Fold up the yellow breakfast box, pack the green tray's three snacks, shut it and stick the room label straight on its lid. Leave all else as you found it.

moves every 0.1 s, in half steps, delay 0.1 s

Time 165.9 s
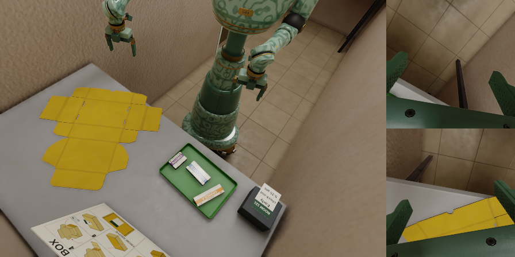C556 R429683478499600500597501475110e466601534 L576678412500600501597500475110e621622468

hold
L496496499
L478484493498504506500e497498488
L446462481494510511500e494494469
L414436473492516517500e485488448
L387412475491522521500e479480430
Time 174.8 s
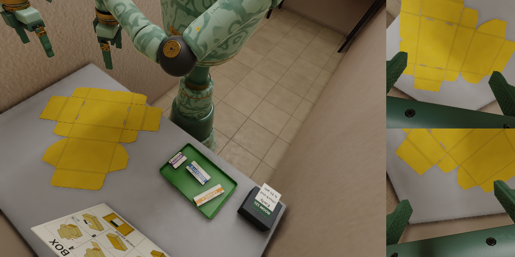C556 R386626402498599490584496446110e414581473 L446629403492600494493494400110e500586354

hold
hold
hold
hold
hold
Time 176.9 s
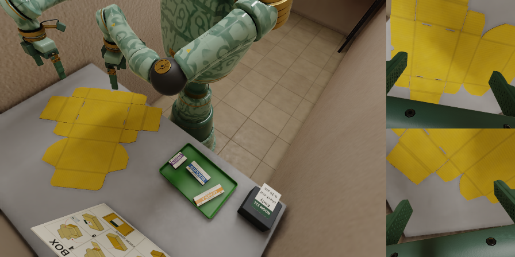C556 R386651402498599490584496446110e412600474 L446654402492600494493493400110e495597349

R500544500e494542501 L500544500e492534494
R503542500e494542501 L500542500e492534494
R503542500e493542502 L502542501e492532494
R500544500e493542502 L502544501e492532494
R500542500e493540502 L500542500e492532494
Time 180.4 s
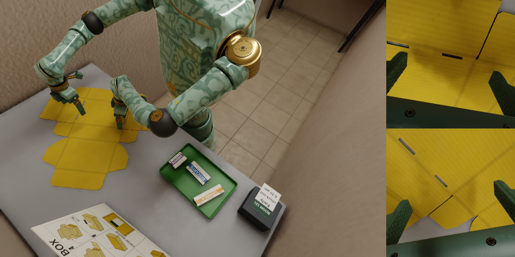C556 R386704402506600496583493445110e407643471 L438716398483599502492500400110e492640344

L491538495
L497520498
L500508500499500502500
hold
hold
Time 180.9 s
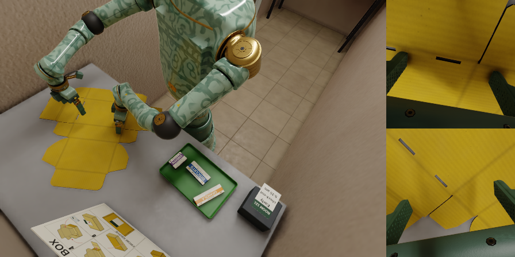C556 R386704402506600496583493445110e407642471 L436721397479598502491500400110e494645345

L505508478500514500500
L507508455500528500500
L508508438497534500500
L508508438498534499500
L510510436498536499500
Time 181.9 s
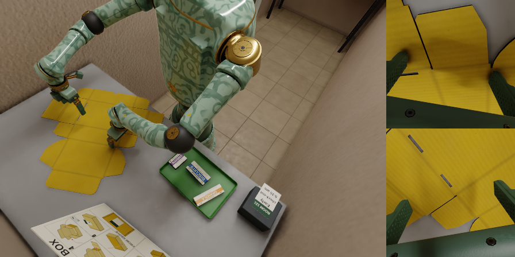C556 R386704402506600496583493445110e407643471 L439721375482597513446501416110e504641331

L503510492497502498500
hold
hold
R486520482499484502500 L502514494
R470542464496468502500 L502518494
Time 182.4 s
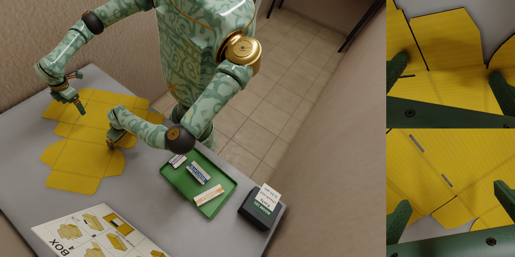C556 R386704402506600496584493446110e407643471 L439721374482598513444501417110e505640330

R462552455496462502500
R461552456496462502500
R464552459496464502500
R470552461496466502500
R483544474498478503500
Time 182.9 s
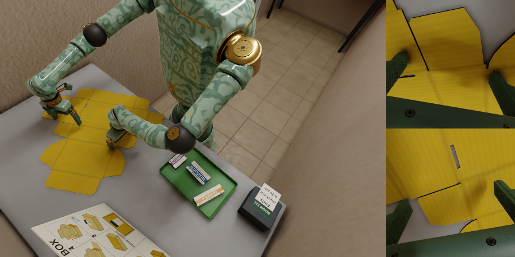C556 R376718391507600494597492476110e413644453 L439721374482598513444501417110e505640330

R494534488
R498520496
hold
hold
hold
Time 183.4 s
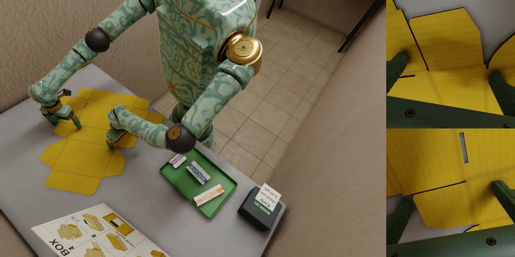C556 R375723389504600495598495482109e418643441 L439721374482598513444501417110e505640330

R514506496
R525502494
R525496494
R514490498
R515478494
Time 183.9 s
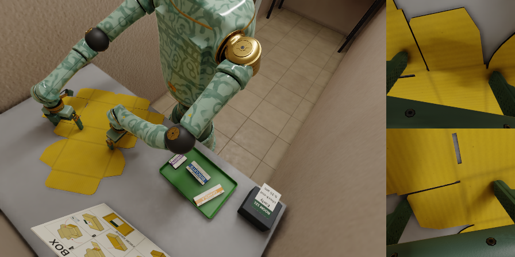C556 R377722389504600495598495483110e416645446 L439721374483598512444501417110e505640330

R518470494
R526462493
R527462491497498495500
R508476493491498495500
R485496496485500496500
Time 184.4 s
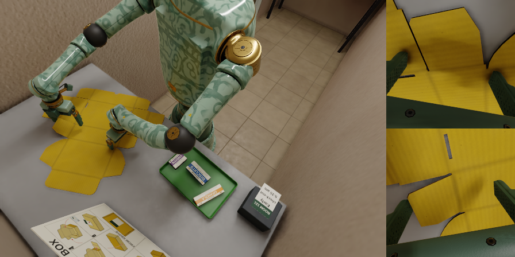C556 R380713389504600494598495483110e413645452 L439721374483598512444501417110e505640330

R472522501483498486500
R469544504482496478500
R490538500484496475500
R518514496490496480500
R527484495495496481500
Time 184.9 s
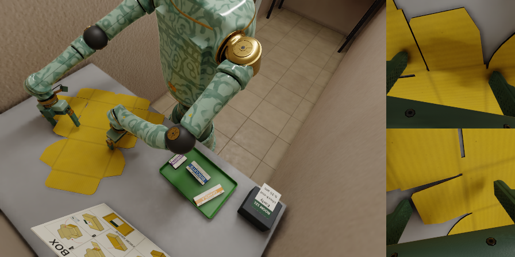C556 R376719389518596480597479487110e415644447 L439721374483598513444501417110e505640330

R521466499496496479500
R525458494496496482500
R533458493
R543466493505500497500
R552478492510500497500
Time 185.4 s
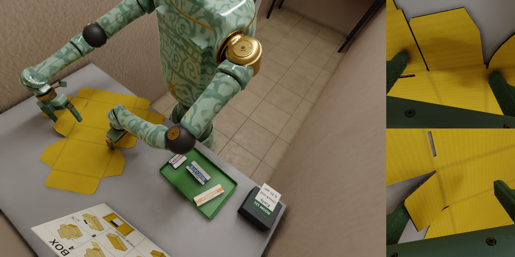C556 R383710388530593478594467490110e413644451 L439721374483598513444501417110e505640330

R557486489514500496500
R557486489515500497500e499500502
R556494488514500498500
R551510490510500500500
R549526490506500502500
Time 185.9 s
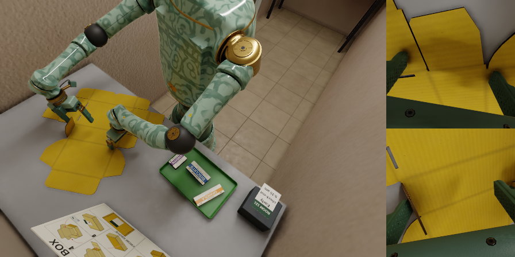C556 R398707385531594489593467485110e413646454 L439721374483598513444501417110e505640330

R540536491503500505500
R529540492502500507500
R519538495504500508500
R510528497502500507500
hold
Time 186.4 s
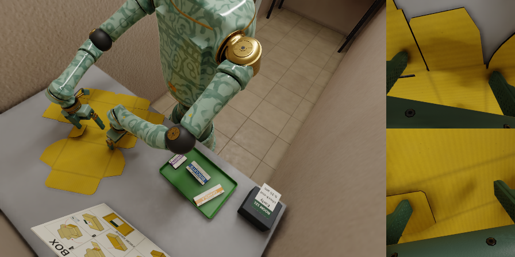C556 R406716384525596493595474484110e416651454 L439721374483598513444501417110e505640330

R481492498501500506500
R451470497502502514500
R426472497501502521500
R412496499501502524460
R409524505501502524460
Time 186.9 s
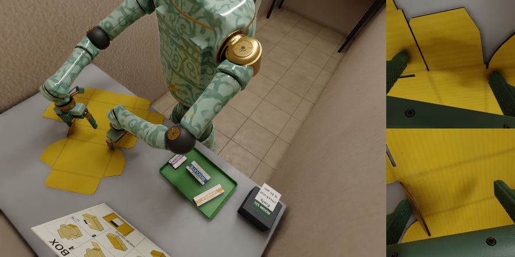C556 R396712383514599493598485483110e415648453 L439721374483598513444501417110e505640330

R414544509500500526460
R438540507500500520461
R470520502
hold
R498502499500500500460
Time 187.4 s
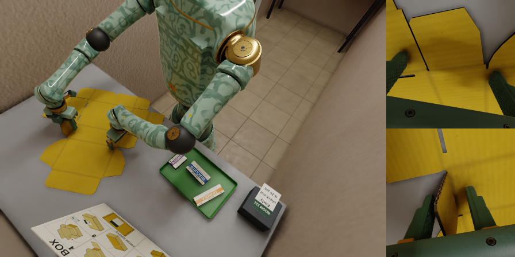C556 R380719385499600493599500483040e416647449 L439721374483598513444501417110e505640330

hold
hold
hold
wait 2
R496502502502500501506 L504496495
R498502503500502503500 L504478501
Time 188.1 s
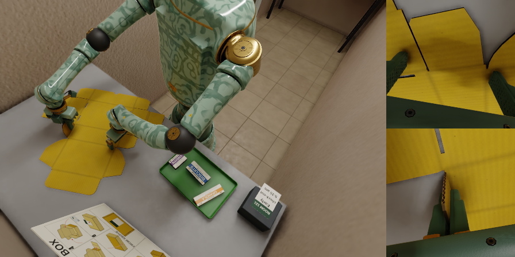C556 R381719385499600493598500483002e416647448 L439721374482598513444501417110e505640330

R503502510500514500500 L514468534494500498500
R511502519500530500500 L529474566489500494500
R517502524500538500500 L537480583487500490500
R517502524500538500500 L538480584487498490500
R515502520498538499500 L538482584487498490500
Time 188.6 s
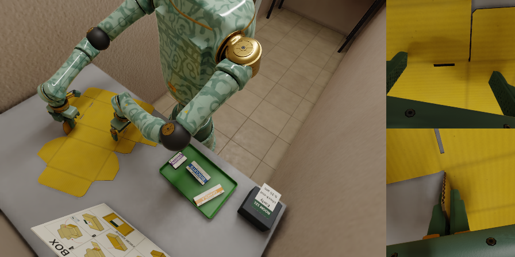C556 R382719388497600494594500466002e415649454 L444716385486599506444498417110e500637332

R515502520498536499500 L537482583487500490500
R510502513500522500500 L536480584490500490500e447480560
R505502507500508500518 L535482578489500491500
L523488549492500494500
L511496519
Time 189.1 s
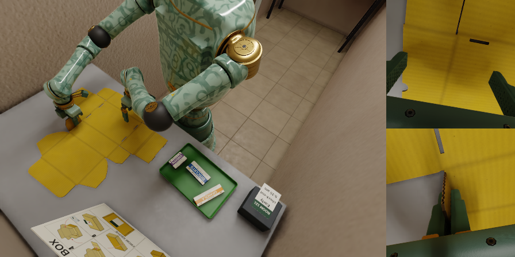C556 R385719391496600494583500445004e414651459 L453711404494600497445494417110e487633347

hold
R505498504
R521496529496500502500
R543492555491500505500e487512594
R562494557488502509500
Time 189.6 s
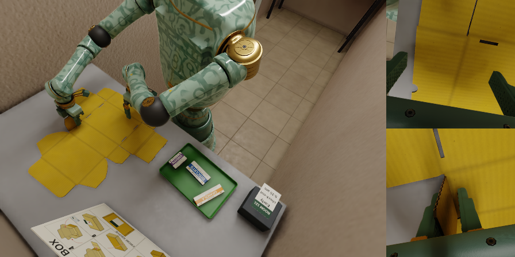C556 R387719394496600494583500444020e414652463 L455710408496600494444493417110e485633349

R573500543489502511540
R567512522490500510540
R553522511492500507540
R530524504496500502540
R513524503499500502538
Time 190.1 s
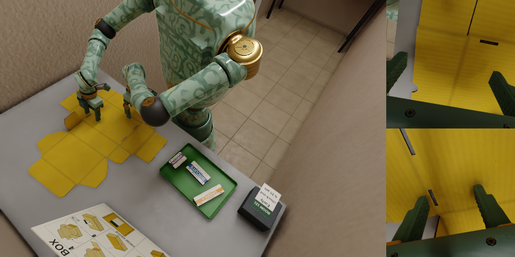C556 R402721403487598484583502444072e415656482 L455710408496600494444493417110e485633349

R509526502
R508534503
hold
hold
hold
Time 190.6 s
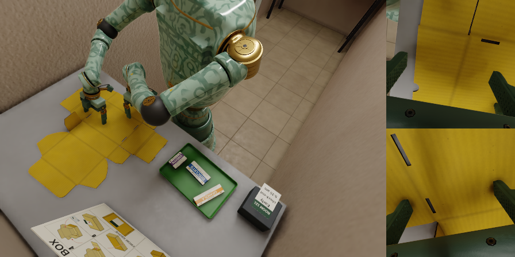C556 R403722403487597481582500443109e416657484 L455710409496600494444493417110e485633349

hold
hold
hold
L497498498
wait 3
L487534513500498500500
L477562525500496500500
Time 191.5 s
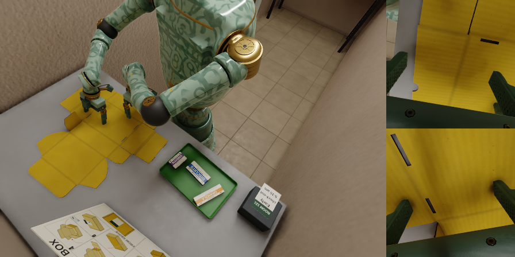C556 R403722403487597481582500443109e416657484 L455710409496600494444493417110e485633349

L483556522
L491530508
L497518500
L498516499
L493510492
